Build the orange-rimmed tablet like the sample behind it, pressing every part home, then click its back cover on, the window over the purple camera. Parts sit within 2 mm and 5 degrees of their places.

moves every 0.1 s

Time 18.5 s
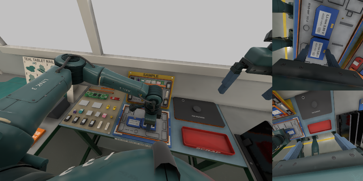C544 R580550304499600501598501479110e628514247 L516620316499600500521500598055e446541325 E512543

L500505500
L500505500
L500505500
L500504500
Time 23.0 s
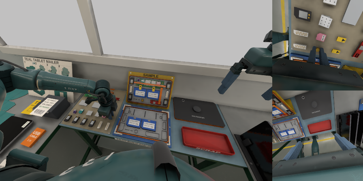C544 R580551304499600501598501479110e628514247 L464623328499600500521500598013e399538309 E512543

L500500500500500500497
L500500500500500500497
L500500500500500500497
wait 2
L500496500
L501491499
L509486495
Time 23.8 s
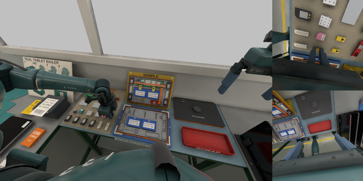C544 R580551304499600501598501479110e628514247 L464621328499600500521500598013e398537309 E512543

L518484489
L531486481
L540491475e531497520
L546496472e540498523
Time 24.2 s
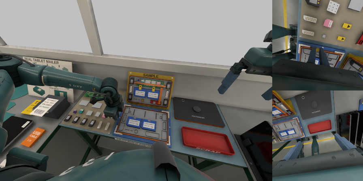C544 R580551304499600501598501479110e628514247 L474616323499600500521500598013e406536315 E512543

L545499473
L542502475
L537503478
L528504483
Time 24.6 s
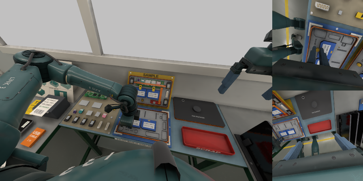C544 R580550304499600501598501479110e628514247 L492615312499600500521500598013e424537322 E512543

L519505488
L510506494
L504506498
L501504500
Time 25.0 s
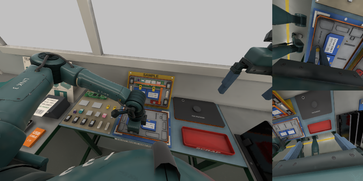C544 R580550304499600501598501479110e628514247 L499618307499600500521500598013e430540323 E512543

L500502500
hold
hold
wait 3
L500503500
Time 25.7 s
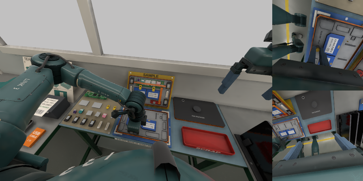C544 R580550304499600501598501479110e628514247 L499618307499600500521500598013e430540323 E512543

L500505500
L500506500
L500505500
L500505500
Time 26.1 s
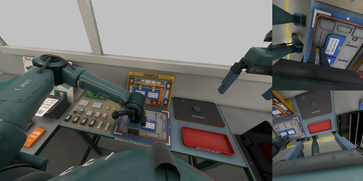C544 R580550304499600501598501479110e628514247 L499621307499600500521500598013e431541323 E512543

L500505500
hold
L500502500
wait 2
L500500500
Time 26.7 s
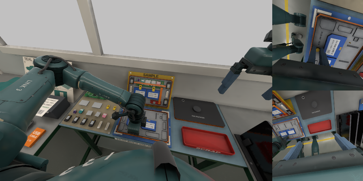C544 R580550304499600501598501479110e628514247 L499621307499600500521500598013e431542323 E512543

L500499500500499500504
hold
L500498500500500500500
L499494500500501500500
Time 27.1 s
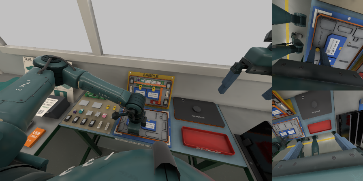C544 R580550304499600501598501479110e628514247 L499621307499600500521500598017e431542323 E512543

L498489502500503500500
L492485512500509500500
L484484524500517500505
L476488537500526500500
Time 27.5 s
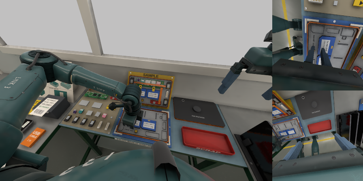C544 R580550304499600501598501479110e628514247 L494615314499600500538500593022e426538322 E512543

Re500500500 L471493544499533500500e471487491
L470497546499537500500e476491491
L471499544500538500500e480494492
Re500501501 L471500542501539500500
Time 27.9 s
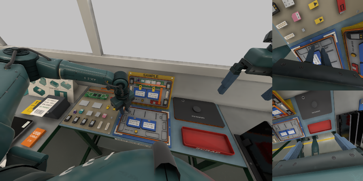C544 R580551304499600501598501479110e628514247 L484614331499600499574501567022e415534319 E512543

L472500542501539500500
L472501543500539500500
L472500545500538500500
L471502542500535500500
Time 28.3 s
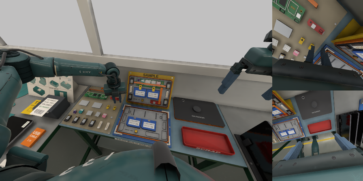C544 R580551304499600501598501479110e628515247 L472614349500600499598500518022e409534316 E512543

L473503539501530501500
L479505531501522501500
L486507523500515500500
L492508513500509500500
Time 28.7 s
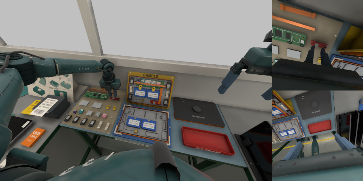C544 R580551304499600501598501479110e628515247 L462617363500600499598500482022e410537316 E512543

L497508506
L499505502501502500500
hold
L500500499500500500500
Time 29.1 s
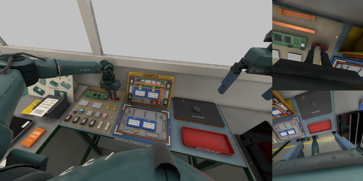C544 R580551304499600501598501479110e628515247 L461618364500600500598500479022e410538316 E512543

hold
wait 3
L500504500
L500508500500501500500
L499510500e501500500
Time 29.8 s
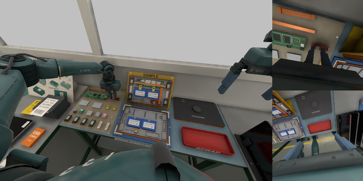C544 R580551304499600501598501479110e628515247 L461620364499600500598501479022e410539317 E512543

L500508500
L500505500
L500503499
hold
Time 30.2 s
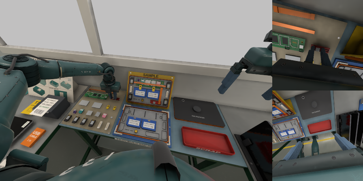C544 R580551304499600501598501479110e628515247 L461622364499600500598501479022e411539317 E512543

hold
L500500500500500500488
hold
hold
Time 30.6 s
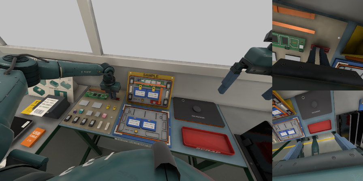C544 R580551304499600501598501479110e628515247 L461622364499600500598501479013e411539317 E512543

hold
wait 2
L500496500
L502491499
L508485492
